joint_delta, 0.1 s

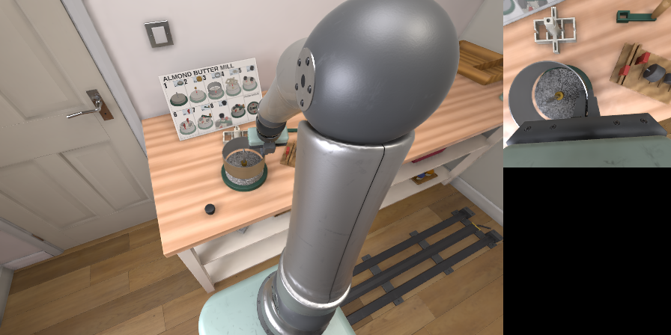R joints 11 5 -5 130 0 25 0, 448 -119 104, 32 -10 -94, -28 -96 1, 2. Torso joints 469. Camera 3 120 628, 58 -25 -77, -40 -92 0

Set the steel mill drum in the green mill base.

R503508501505509487491498
